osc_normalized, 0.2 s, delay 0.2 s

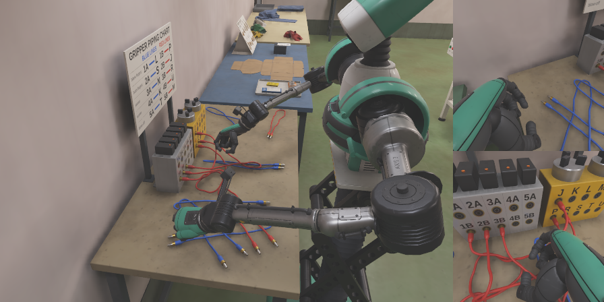R 454 -169 99, 16 51 -85, 84 -52 -15, 12, tips 17 28 107, 18 67 108, 6 43 74, -10 40 66, -21 39 60. L 433 322 180, -1 -50 -87, -100 3 -1, 13, tips 18 -27 106, 17 -67 108, 6 -43 74, -10 -40 66, -22 -39 59. Base. Camera 237 953 818, 15 -84 -53, -98 -18 0

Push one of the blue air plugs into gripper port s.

[-0.118, -0.071, 0.024, -0.018, -0.026, 0.342, 0.74, 0.000, 0.000, 0.000, 0.000, 0.000, 0.000, 0.000, 0.000, 0.000, 0.000, 0.000, 0.000, 0.000, 0.000, 0.000, 0.000, 0.000, 0.000, 0.000, 0.000, 0.000, 0.72, 0.000, 0.000, 0.000, 0.000, 0.000, 0.000, 0.000, 0.000, 0.000, 0.000, 0.000, 0.000, 0.000, 0.000, 0.000, 0.000, 0.000, 0.000]
